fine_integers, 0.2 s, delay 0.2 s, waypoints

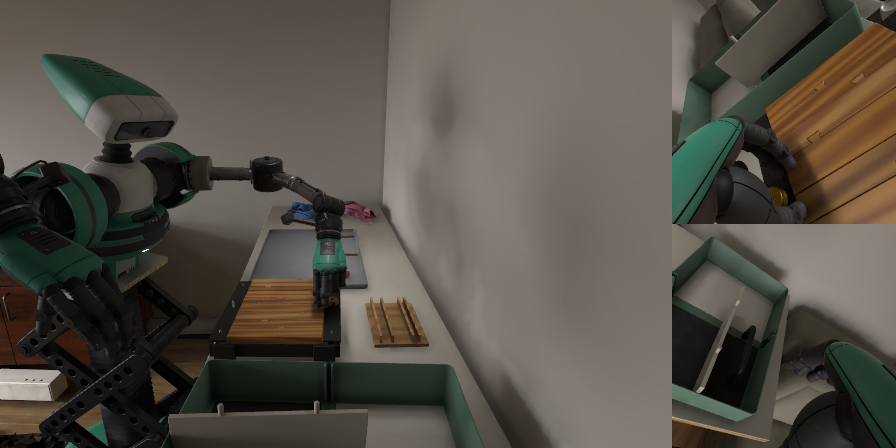R 399 -522 298, 0 0 -100, 100 -1 0, 96, tips 15 -12 123, 21 106 124, 4 106 125, -13 107 122, -28 104 102. L 585 -46 113, 1 0 -100, -17 98 -1, 30, tips 15 -24 125, 24 -69 126, 6 -69 125, -10 -41 65, -21 -40 58. Base. Camera 767 -884 566, -17 94 -30, 98 18 0
39941,-52182,29845,-22363,-22031,56,9600,1499,-1209,12305,2110,10569,12422,397,10635,12531,-1252,10671,12162,-2813,10438,10222,58519,-4565,11336,-2741,31229,-78,3029,1494,-2400,12457,2385,-6941,12551,631,-6917,12542,-987,-4064,6549,-2131,-3965,5842,0,0,0

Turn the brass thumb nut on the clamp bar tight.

40037,-52383,29693,-22199,-22210,12,9600,1492,-1200,12307,2112,10562,12425,393,10631,12533,-1256,10666,12164,-2815,10434,10224,62778,-5184,11170,-2721,31168,-74,2954,1514,-2369,12459,2383,-6949,12549,631,-6917,12442,-990,-4065,6594,-2115,-3865,5962,37,19,1
